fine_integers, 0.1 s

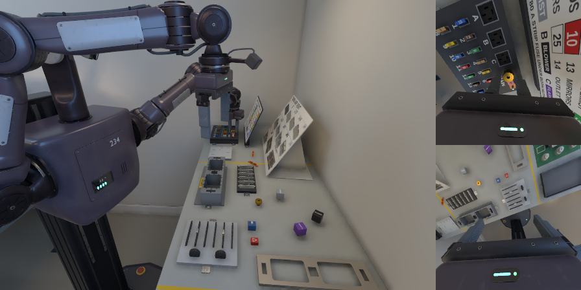R 437 80 355, 0 0 -100, 0 -100 0, 110. L 260 764 64, 0 0 -100, 100 -10 0, 30. Base. Camera 629 -380 536, -34 84 -43, 93 37 -2
43686,7965,35531,31387,7,-38,11000,26009,76385,6449,-23234,-21119,-68,3045,0,0,0

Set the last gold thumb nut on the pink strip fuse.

43688,7969,35536,31382,6,-31,11000,26048,76347,7420,-23219,-21129,-74,3045,12,-7,3
